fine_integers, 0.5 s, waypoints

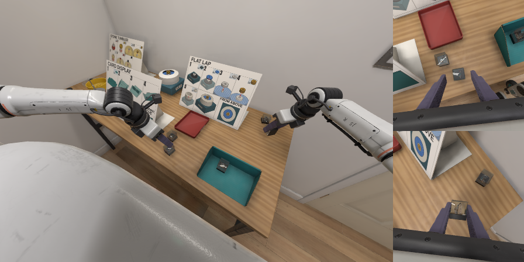R 684 -68 886, 28 25 -93, 67 -74 0, 39. L 371 327 905, 33 -9 -94, -26 -97 0, 65. Base. Head 29 49. Camera 138 38 1357, 57 32 -75, 49 -87 0
68427,-6777,88612,-27610,-10650,-5329,3897,37070,32705,90519,30214,-3922,5291,6495,0,0,0,5094,8542

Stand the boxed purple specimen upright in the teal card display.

63775,-8701,88488,-23702,-11240,-8792,40,38232,32373,83103,30446,-3282,5308,6495,-6,-2,-1,5094,8542
